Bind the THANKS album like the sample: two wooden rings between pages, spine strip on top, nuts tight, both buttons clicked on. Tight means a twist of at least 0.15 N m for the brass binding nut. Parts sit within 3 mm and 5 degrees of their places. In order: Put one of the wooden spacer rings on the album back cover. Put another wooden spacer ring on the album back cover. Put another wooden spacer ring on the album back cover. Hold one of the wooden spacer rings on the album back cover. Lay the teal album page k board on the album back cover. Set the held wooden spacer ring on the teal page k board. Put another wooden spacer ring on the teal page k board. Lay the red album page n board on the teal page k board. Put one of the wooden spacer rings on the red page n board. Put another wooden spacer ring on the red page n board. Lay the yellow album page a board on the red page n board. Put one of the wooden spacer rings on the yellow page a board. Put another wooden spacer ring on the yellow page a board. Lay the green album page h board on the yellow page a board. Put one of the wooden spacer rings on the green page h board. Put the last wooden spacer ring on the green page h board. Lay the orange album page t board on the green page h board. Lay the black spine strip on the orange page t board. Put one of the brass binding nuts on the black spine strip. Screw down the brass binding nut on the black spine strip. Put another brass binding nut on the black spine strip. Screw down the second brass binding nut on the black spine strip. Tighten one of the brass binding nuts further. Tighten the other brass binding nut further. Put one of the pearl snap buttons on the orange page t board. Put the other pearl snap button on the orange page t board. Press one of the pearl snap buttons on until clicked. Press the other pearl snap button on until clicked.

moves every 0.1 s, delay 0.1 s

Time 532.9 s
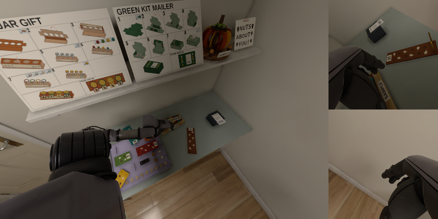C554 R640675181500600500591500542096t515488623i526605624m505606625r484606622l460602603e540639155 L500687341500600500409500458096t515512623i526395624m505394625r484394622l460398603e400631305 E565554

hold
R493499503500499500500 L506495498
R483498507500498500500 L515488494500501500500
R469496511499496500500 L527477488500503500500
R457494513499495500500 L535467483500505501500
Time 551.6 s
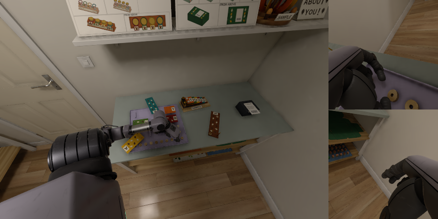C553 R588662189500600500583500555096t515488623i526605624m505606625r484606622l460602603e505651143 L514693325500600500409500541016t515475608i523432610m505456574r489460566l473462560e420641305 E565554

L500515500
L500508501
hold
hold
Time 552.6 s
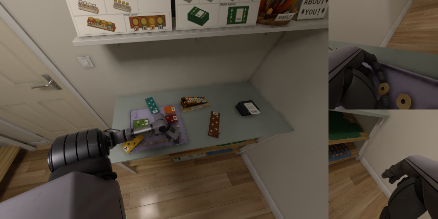C553 R588662189500600500583500555096t515488623i526605624m505606625r484606622l460602603e505651143 L514698325500600500409500541010t515471608i522437610m505456574r489460566l473462560e421643302 E565554

Lt500503500i500501500
Lt501500499i500502499m500500499r500500499l500500499
Lt501497498i500502498m500500497r500500497l500500497
Lt501495499i500504498
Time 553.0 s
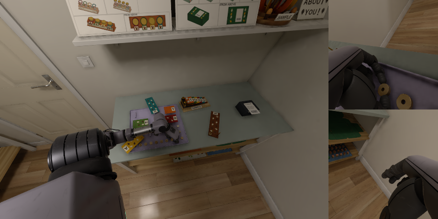C553 R588662189500600500583500555096t515488623i526605624m505606625r484606622l460602603e505651143 L514698325500600500409500541009t516472608i522439609m505456573r489460565l473462558e421643302 E565554

Lt500496499i500504498m500500497r500500497
Li500504499m500500497r500500497l500500498
Lt500498500m500500497l500500498
Li500502500m500500497r500499498
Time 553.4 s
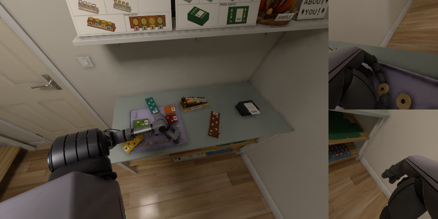C553 R588662189500600500583500555096t515488623i526605624m505606625r484606622l460602603e505651143 L514698325500600500409500541008t515471608i522440609m505456569r489460561l473462556e421643302 E565554

Li500502499l500499499
hold
L500497500
L500492500
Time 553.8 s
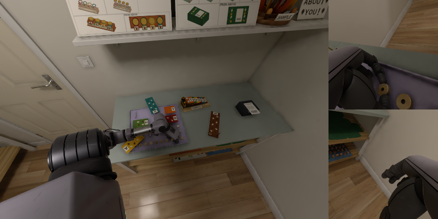C553 R588662189500600500583500555096t515488623i526605624m505606625r484606622l460602603e505651143 L514698325500600500409500541008t515471608i522440609m505456567r489459560l473461554e421643303 E565554

L506486501500498500500
L517482502500496500500
L534482503500492500500
L549484504500488500500
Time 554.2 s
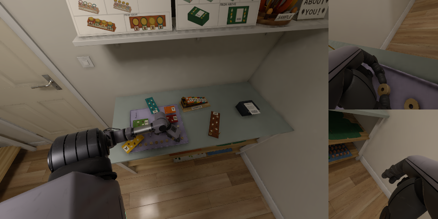C553 R588662189500600500583500555096t515488623i526605624m505606625r484606622l460602603e505651143 L519692326500600500407500537008t515471608i522440609m505456567r489459560l473461554e426644302 E565554

L559486504500486500500
L562487505500485500500
L560487505500485500500
L560487505501485500500t501496499i500504499
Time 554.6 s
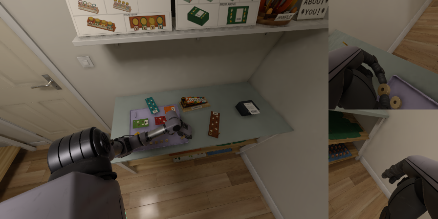C553 R588662189500600500583500555096t515488623i526605624m505606625r484606622l460602603e505651143 L542687328500600499402500518008t515471608i522440609m505456567r489459560l473461554e454651293 E565554

L560488505501485500500r500499499
L561488505501485500500t501495498i500505498m500500499l500500499
L559488506501485500500r500499498l500499498
L559488506501485500500m500499498
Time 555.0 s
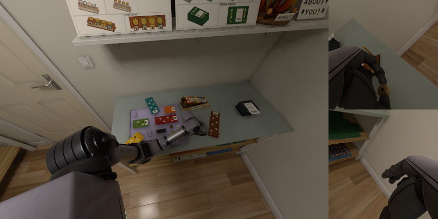C553 R588662189500600500583500555096t515488623i526605624m505606625r484606622l460602603e505651143 L566682330500600499400500497008t515471608i522440610m505456567r488458559l473461554e480647287 E565554

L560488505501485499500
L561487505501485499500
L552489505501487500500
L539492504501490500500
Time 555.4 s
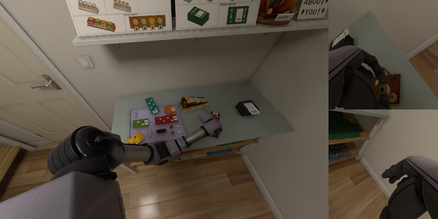C553 R588662189500600500583500555096t515488623i526605624m505606625r484606622l460602603e505651143 L590676333500600499403500477008t515470608i522440610m505455565r488458558l472460552e502635286 E565554

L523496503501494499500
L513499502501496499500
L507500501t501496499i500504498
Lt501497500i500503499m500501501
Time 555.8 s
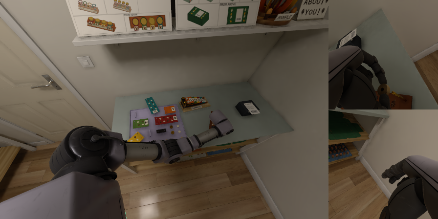C553 R588662189500600500583500555096t515488623i526605624m505606625r484606622l460602603e505651143 L599675334500600500405500469006t515469608i522442609m505455565r488458558l472460552e508629286 E565554

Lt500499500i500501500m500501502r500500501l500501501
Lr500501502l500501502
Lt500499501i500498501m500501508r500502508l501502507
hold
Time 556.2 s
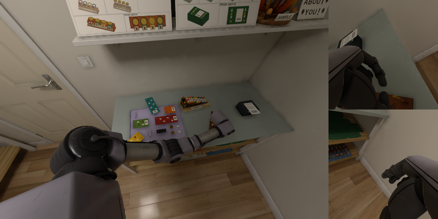C553 R588662189500600500583500555096t515488623i526605624m505606625r484606622l460602603e505651143 L600675334500600500405500469002t516467607i522444608m505456567r488459559l473461554e508629286 E565554

Lt500499501m500500506
L498496500t500502500i501496501
L494485499500502500500t500506500i501493501
L484480499500506500500t500508500i501491500
